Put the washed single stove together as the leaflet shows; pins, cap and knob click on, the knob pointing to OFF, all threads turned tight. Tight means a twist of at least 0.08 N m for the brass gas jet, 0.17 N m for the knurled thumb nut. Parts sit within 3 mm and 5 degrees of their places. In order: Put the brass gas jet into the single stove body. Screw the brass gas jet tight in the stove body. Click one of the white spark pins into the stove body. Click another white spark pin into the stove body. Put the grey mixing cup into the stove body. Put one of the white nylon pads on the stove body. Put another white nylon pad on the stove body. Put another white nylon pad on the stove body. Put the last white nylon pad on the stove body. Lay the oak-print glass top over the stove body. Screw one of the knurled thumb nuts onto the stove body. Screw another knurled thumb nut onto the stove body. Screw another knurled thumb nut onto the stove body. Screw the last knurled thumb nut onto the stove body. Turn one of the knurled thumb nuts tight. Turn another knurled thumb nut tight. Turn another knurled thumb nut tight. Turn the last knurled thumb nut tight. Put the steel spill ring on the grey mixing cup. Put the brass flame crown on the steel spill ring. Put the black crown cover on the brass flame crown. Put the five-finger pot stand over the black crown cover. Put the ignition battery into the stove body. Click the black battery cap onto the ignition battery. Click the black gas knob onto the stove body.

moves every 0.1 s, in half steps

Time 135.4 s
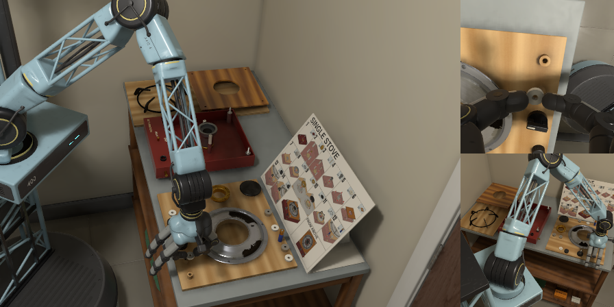C541 R493799482500600500406500467016t500477658i530610667m500516661r470610667e455649553

R470484580500488500500
R466488594500486500500
R465488601500486500500
R470488604500486502500
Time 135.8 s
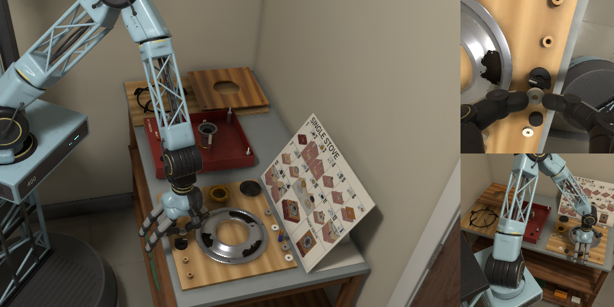C541 R486796502500600499409500457016t500477658i530610667m500516661r470610667e444640563

R474488605500486502500e447474559
R478488605502484502500e446476557
R480488604502484500500
R484488606502486500500
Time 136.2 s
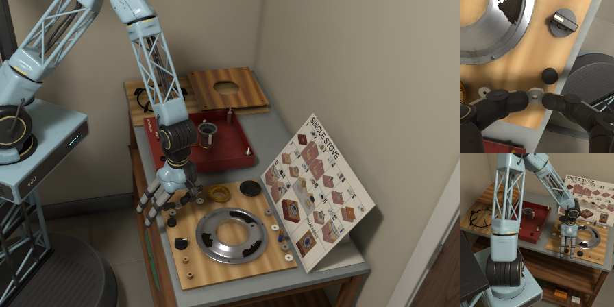C541 R481793525500600500415500447016t500477658i530610667m500516661r470610667e431634575

R486488605500486502500
R490488607500484502500
R494488606502484500500
R498488606502484500500e451494546
